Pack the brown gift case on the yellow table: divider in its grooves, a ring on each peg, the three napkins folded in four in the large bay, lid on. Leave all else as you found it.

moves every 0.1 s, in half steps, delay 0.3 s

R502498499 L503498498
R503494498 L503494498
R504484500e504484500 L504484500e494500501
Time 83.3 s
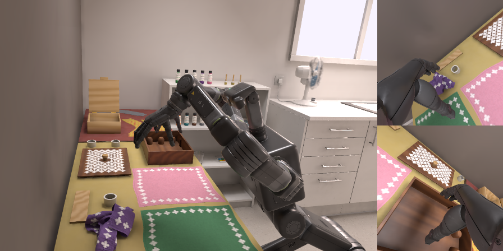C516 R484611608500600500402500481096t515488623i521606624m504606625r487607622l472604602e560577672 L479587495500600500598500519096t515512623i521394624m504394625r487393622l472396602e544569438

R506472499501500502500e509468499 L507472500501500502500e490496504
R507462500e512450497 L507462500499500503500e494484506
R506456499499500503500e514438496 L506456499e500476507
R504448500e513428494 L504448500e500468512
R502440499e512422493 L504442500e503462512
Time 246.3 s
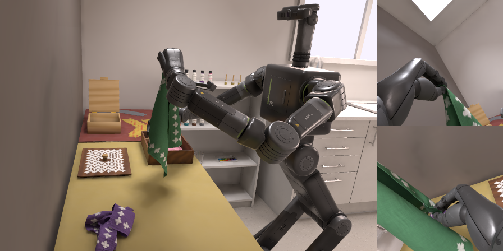C516 R479589526516526405401500483000t515539625i525550626m506551626r490540566l478539560e535587642 L486522517471524593507597477000t514460625i523452625m505451626r490457556l478458551e568565453

Rt501518494i496491497m499491495r500500497l501500497
Rt502522491i496490496m499489494
Rm499490495r500500497l501501497
Rt502521492r500500497
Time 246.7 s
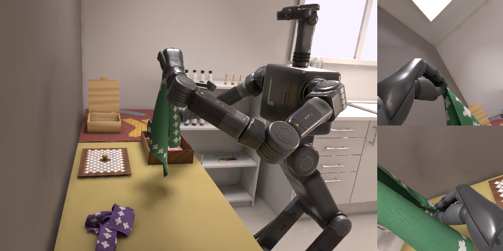C516 R479590526516526405401500483000t515539625i524549625m506550626r490540565l478539559e535587642 L486522517471524593507597477000t514460625i523452625m505451626r490457556l478458551e568565453

Rl500500498
Rr500500497l500500498
Rl500500498
Rr500501497l500501498
Rl500501498
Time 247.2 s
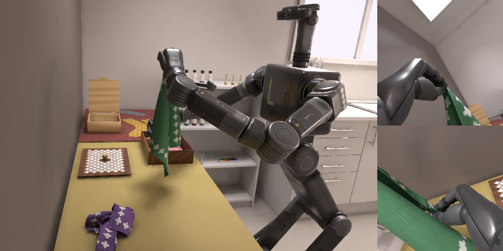C516 R479590526516526405401500483000t514540625i523549625m506549626r490540560l479540554e535587642 L486522517471524593507597477000t514460625i523452625m505451626r490457556l478458551e568565453

Rl500501498
Rr500501499
R498494508505500501500l500501499 L503500493
R493490523519500505500r499501499 L503504477
R484478543536498509500r499501499e471436534 L502512454
R475466562552498513500r500501499 L502522433500502500500
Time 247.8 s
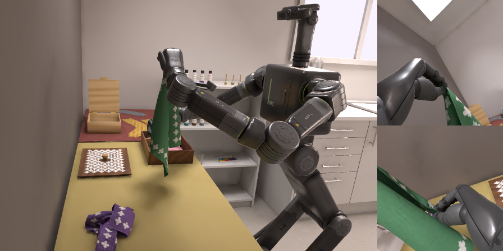C516 R479590526516527405401500483000t514540625i523549625m506549626r490541557l478541551e535587643 L486522517471524593507597477000t514460625i523452625m505451626r490457556l478458551e568565453

R470456570562498514500r500501499 L502532426500494500500
R471452564563496515500 L502540431500476500500
R480454548552496513500 L505538447498456501500
R488464531536498509500 L509528469498440501500
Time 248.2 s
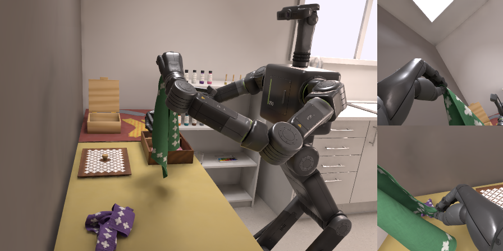C516 R474585537514556418402498482000t515540625i523549625m506549626r490542556l478542551e529573649 L486526506471524593507597477000t514460625i523452625m505451626r490457556l478458551e570565451

R494476518522500505500 L511518487500432500500
R497482514516500504500 L511514495500428500500
R494480513516500504500 L507514496500426500500
R494480513516498504500 L505514497500428500500
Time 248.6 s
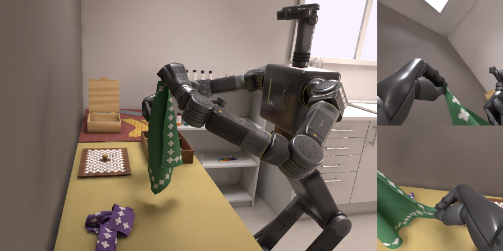C516 R470579545511577437402497480000t515540625i523550625m506549625r490543556l478542551e525561650 L486533497440524576515597481000t514460625i523452625m505452625r490457556l478458551e586573443

R495480510516498504500 L503514498499428498500
R495480510516500504500 L502512499498432492500
R495476510516500504500 L500510496497436480500
R494474513519500505500 L498514492497442464500
